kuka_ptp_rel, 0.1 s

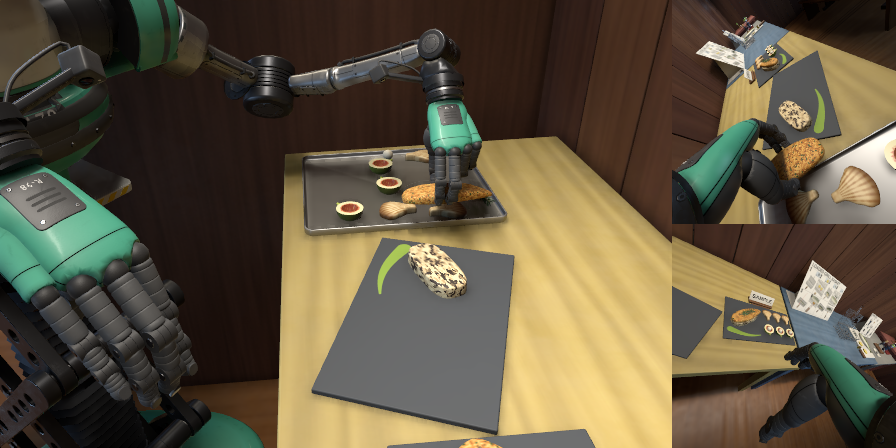R joints 84 63 -65 128 62 -87 61, 465 -182 226, 0 0 -100, 100 0 0, 96, tips 15 -12 123, 21 106 124, 4 106 125, -13 107 122, -28 104 102. L joints 20 51 7 89 80 -88 -54, 478 411 79, 0 0 -100, -60 80 0, 45, tips 15 -16 124, 24 -77 126, 6 -77 125, -10 -42 56, -22 -42 51. Torso joints 258. Base. Camera 773 -359 504, -47 72 -51, 85 52 -4

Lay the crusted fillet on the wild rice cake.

L: PTP_REL {A1 4.49, A2 -1.17, A3 -3.93, A4 -2.83, A5 0.76, A6 -3.06, A7 -4.96}
L: GRIP(30.6)
